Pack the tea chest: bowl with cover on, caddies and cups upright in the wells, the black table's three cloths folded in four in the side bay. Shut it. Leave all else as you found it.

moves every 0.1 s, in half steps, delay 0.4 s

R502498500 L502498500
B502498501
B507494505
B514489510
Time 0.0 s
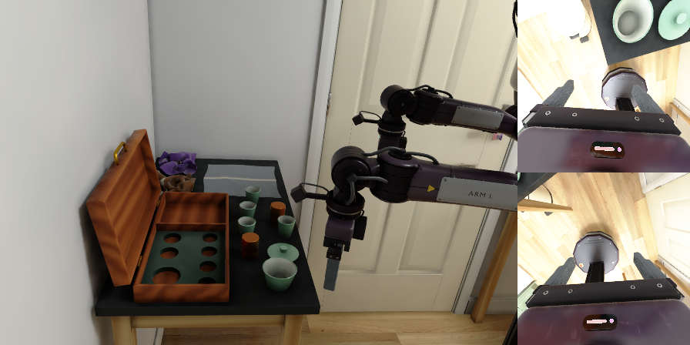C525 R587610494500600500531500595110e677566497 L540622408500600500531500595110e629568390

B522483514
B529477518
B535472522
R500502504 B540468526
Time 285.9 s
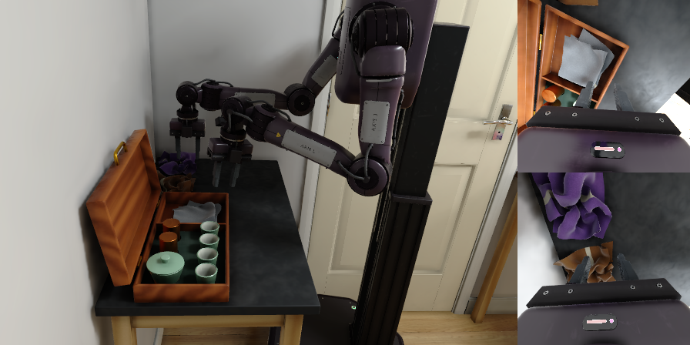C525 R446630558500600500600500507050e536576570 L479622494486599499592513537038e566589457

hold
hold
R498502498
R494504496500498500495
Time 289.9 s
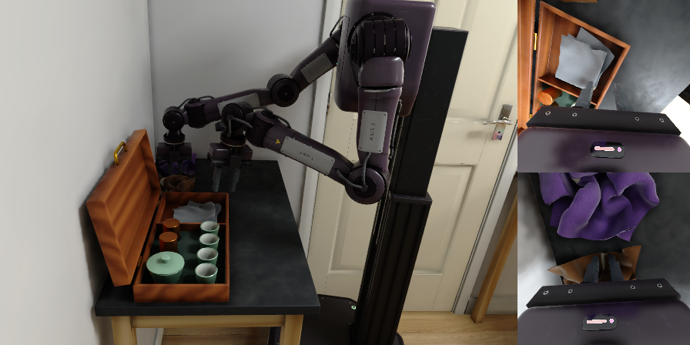C525 R435648553500600500599500514018e522569567 L479625494486599499592514537038e566594457

hold
hold
hold
hold
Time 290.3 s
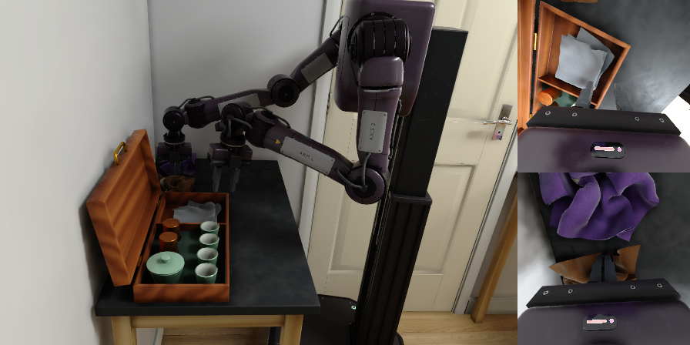C525 R435648553500600500599500514003e522569567 L479625494486599499592514537038e566594457

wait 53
R506494502
R508488502
R510478504
R516468503
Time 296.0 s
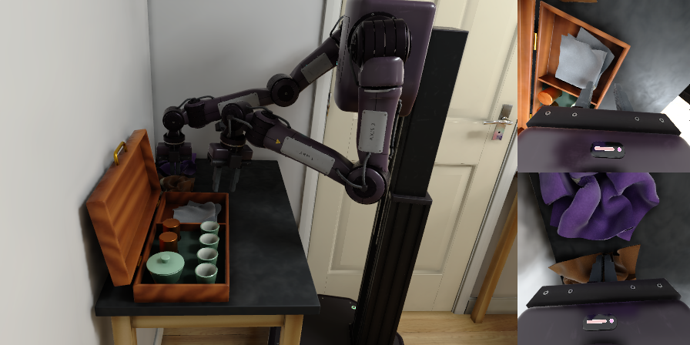C525 R435648553500600500599500514003e522568567 L479625494486599499592514537038e566594457

R524466505500502500495
R532472509500504500500
R538480510500506500500
R543486512500510500500
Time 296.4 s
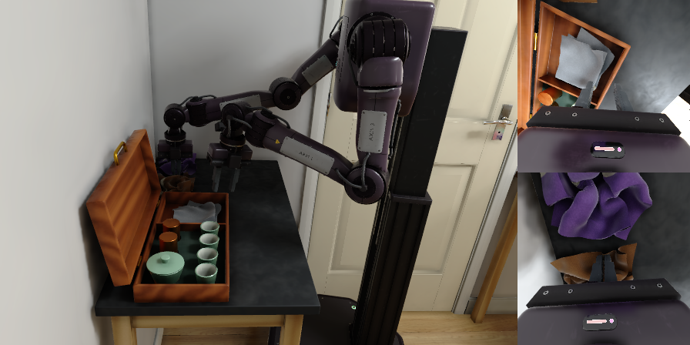C525 R437645554500600500599500514003e524571567 L479625494486599499592513537038e566594457

R545490512500512500500
R545492512500510500500
R545494512500508500500
R545496514500510500500
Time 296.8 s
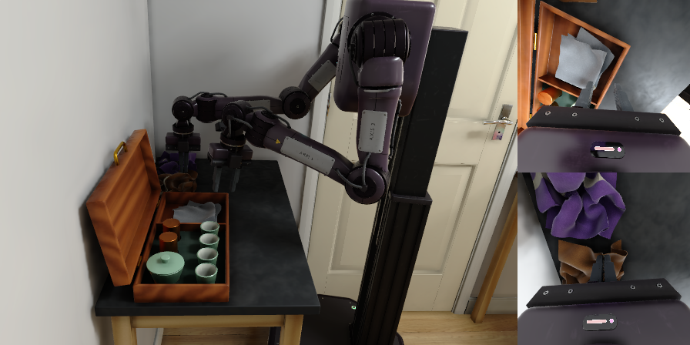C525 R443640555500600500599500510002e532579569 L479625494486599499592514537038e566594457

R545498514500510500500
R543498516500508498500
R541498518500506498500
R541500518500506500500
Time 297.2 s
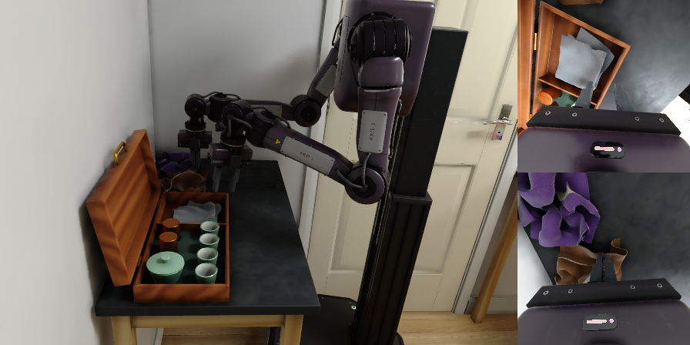C525 R453638558499600500600501503002e542585570 L479625494486599499592514537038e566594457

R543502520
R543502522500504500500
R541502522
R539504522500504498500
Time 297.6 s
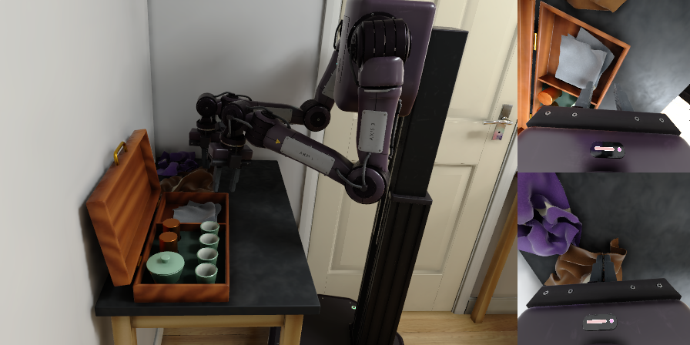C525 R462638562500600500600500497002e551590572 L479625494486599499592514537038e566594457

R539504522500504498500
R539504522500504500500
R537504527502504500500
R535504529502504500500
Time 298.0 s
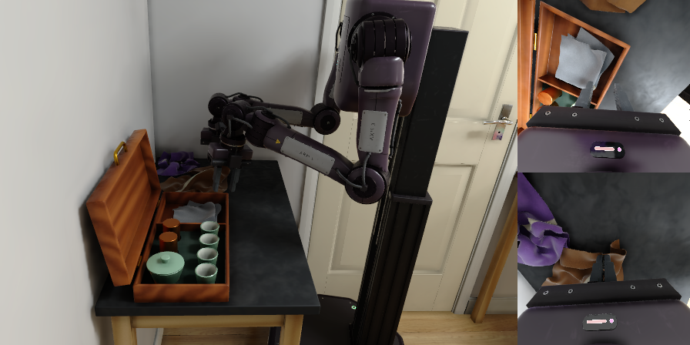C525 R471639566500600500600500494002e560593574 L479625494486599499592514537038e566594457

R531504531
R527504535
R524504537
R520504539500498500500
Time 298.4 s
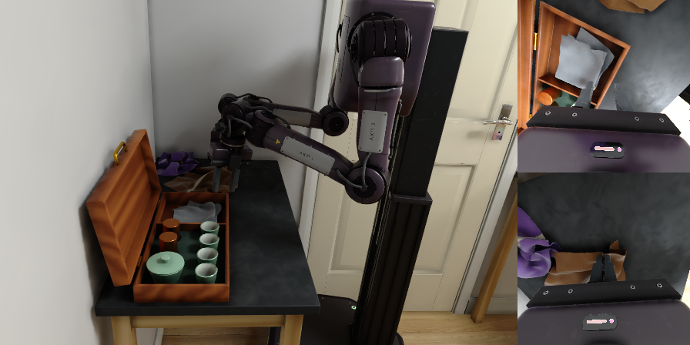C525 R478640572500600500600500491002e568594576 L479625494486599499592514537038e566594457

R516506541500496500500
R512506542500496500500
R512504540
R509504534500498500500
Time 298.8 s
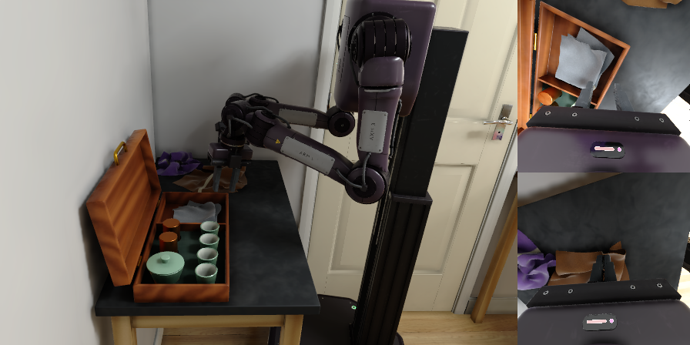C525 R484641580500600500600500490002e574595577 L479625494486599499592514537038e566594457

R507502524
R505500516502498500500
hold
R502500502500500500500
